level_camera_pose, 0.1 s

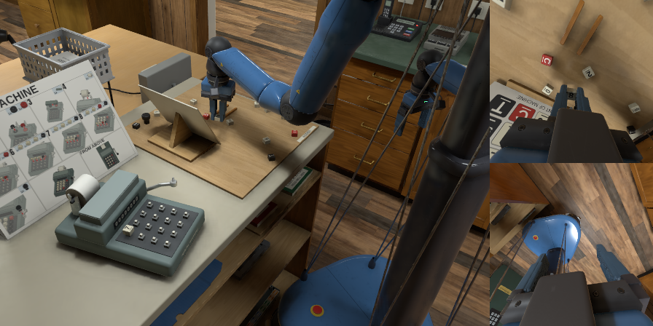R 551 761 1170, 0 100 0, 88 0 47, 94. L -66 739 1179, -2 100 1, 97 2 -26, 18. Base. Camera 1636, 2 62 79, 100 -3 0
R638690543500600500588500547094 L483685545498600501597502474018 B500500500

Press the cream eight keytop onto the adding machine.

R638690542 L481674540492600503598509482000
